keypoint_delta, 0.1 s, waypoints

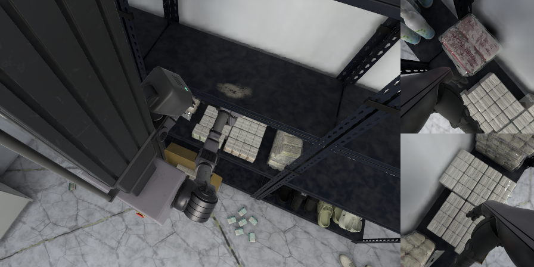R 180 1248 708, -66 63 42, 60 77 -21, 96, tips 15 -12 123, 26 104 125, 5 106 125, -11 40 66, -27 37 59. L 31 1252 789, 71 63 -32, 54 -77 -33, 96, tips 15 12 123, 26 -106 124, 5 -106 125, -11 -40 66, -27 -38 59. Base. Camera 2152, 3 91 42, 100 -3 0

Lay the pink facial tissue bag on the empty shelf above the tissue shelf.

R500493504502487508505490530t500500500i500502500m500499500r500500501l500500500 L500489504502498505515495530t500500500i500500500m500500501r500501501l500500500 B500500500
